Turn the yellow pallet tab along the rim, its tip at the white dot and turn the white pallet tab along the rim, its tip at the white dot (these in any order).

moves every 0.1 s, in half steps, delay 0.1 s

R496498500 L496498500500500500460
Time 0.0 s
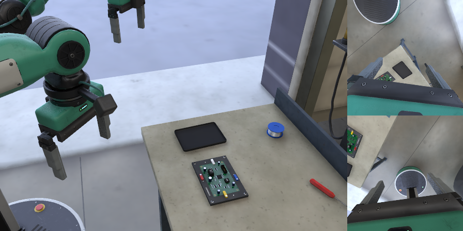C538 R456605358500600500451500413110e384553298 L464597477500600500548500587110e417548558

L500512504500502500460
L504532510500506500460
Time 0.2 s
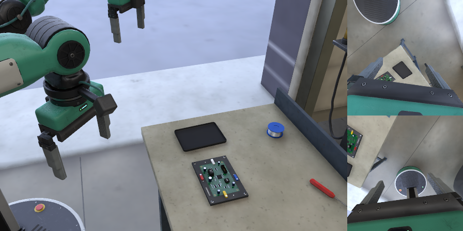C538 R456605358500600500451500413110e384553298 L464597477500600500549500587098e417548558

L510560518500512500460
L519584524500518500460
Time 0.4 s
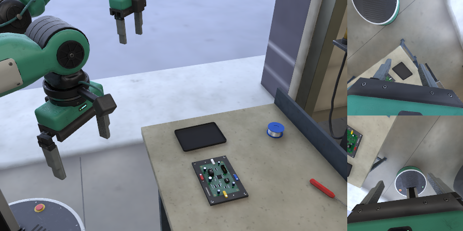C538 R456605358500600500451500413110e384553299 L465604479500600500552500585048e419554560

L527600521500520500468
R498498498 L532600517502520498500
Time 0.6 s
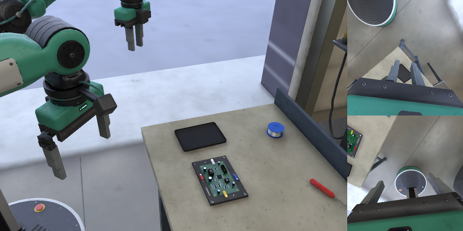C538 R456605358500600500451500413110e384553299 L467612481499600499557501582018e419558561

L540598507502520498500
L548594495500520498500
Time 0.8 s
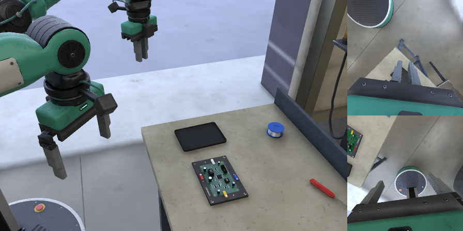C538 R456605358500600500451500413110e384553298 L472623482500600500563500578016e421562561

L552580487500518500500
L548560483500514500500e549684469
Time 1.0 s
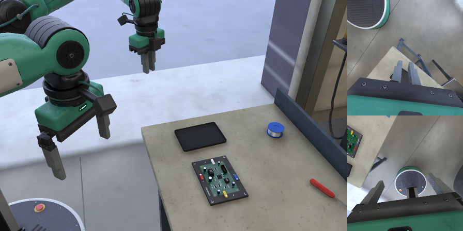C538 R456605358500600500451500413110e384553298 L477633481500600500569500573016e425571560

L543548479500512498500e541648457
R494498498 L545538469502512498500e543618447
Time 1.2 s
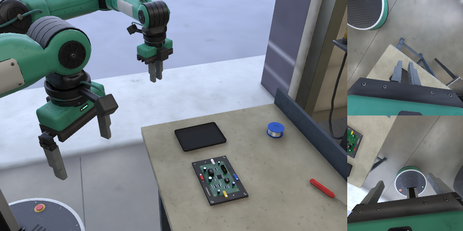C538 R457605358500600500452500413110e384553298 L483639479499600499572501569016e430591557

L555542451502516498500e554606431
L568540434500518498500e564580418
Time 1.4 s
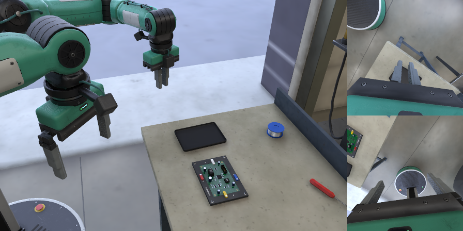C538 R456605358500600500451500413110e384553298 L490644474500600500577500564016e437609549

L572534424500520500500e570548414
L570526420500520500500e568536410
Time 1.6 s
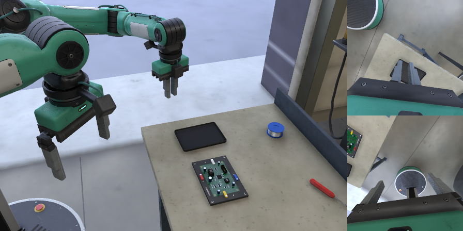C538 R456605358500600500451500413110e384553298 L498649466499600500581501559016e444614540

L568520416500520498500e564532406
L564516412500520498500e560520406
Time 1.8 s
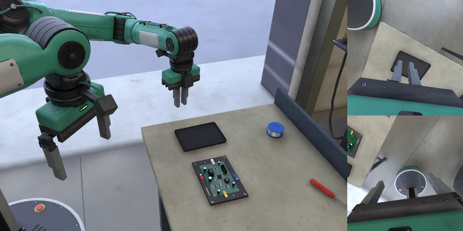C538 R456605358500600500451500413110e384553298 L503651459499600500584501554016e448616535

L562512410500520498500e556512405
L558514406500520498500e549512401
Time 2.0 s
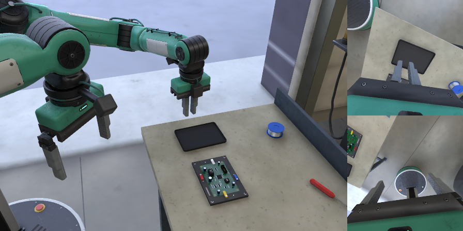C538 R456605358500600500451500413110e384553298 L512653448499600500589501546016e457619520

L556518405500520498500
L550522409498518498500
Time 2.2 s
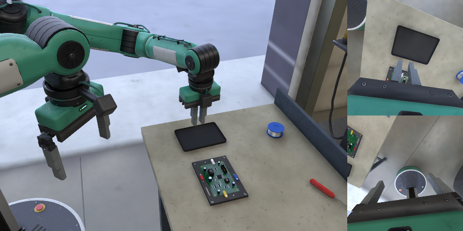C538 R456605358500600500451500413110e384553298 L516655440499600500591501541016e460619515

L542528417498518498500
L530532435500514498500
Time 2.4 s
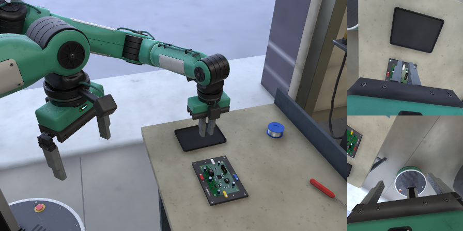C538 R456605358500600500451500413110e384553298 L523658429499600500595501533016e465621500

L517530462500510498500
L506526484498506498500
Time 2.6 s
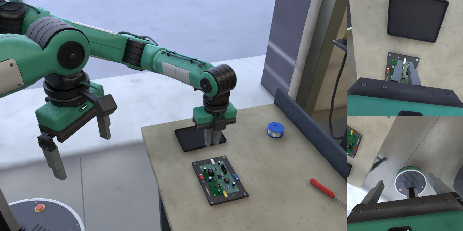C538 R456605358500600500451500413110e384553298 L525661424499600500596501530016e465621496

hold
hold
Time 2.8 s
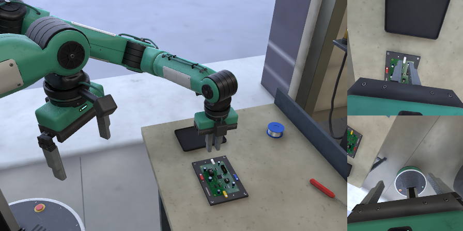C538 R456605358500600500451500413110e384553298 L525664423500600500596500528016e466622494

hold
hold
L498498498
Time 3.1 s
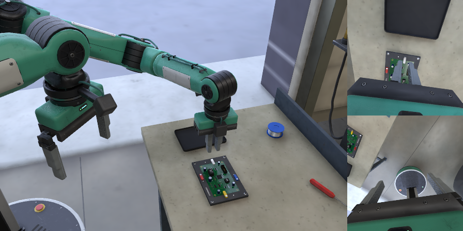C538 R456605358500600500451500413110e384553298 L525664423500600499596500528016e465622494

hold
L496514498
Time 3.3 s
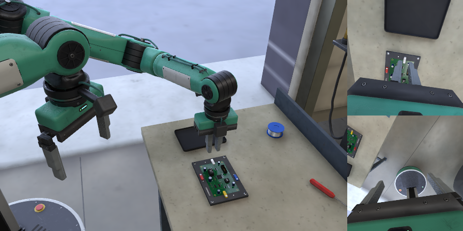C538 R456605358500600500451500413110e384553298 L525664423500600499596500528016e465622494

L496534498
L498544498
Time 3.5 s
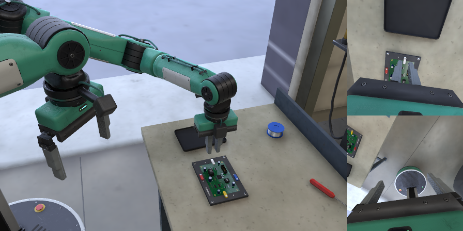C538 R456605358500600500451500413110e384553298 L525666423500600499596500528016e465623494

L500538498
L498528498
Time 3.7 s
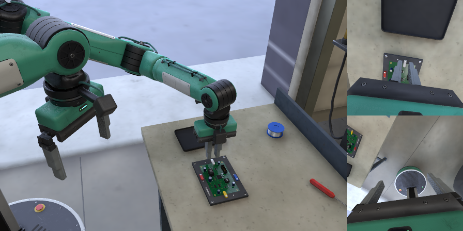C538 R456605358500600500451500413110e384553298 L525671423500600499596501528016e464625494

L496518500
L496506500
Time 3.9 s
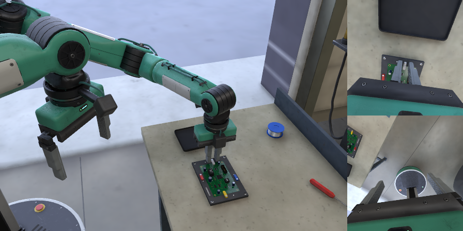C538 R456605358500600500451500413110e384553298 L525674423500600499596500528016e464626493

hold
hold
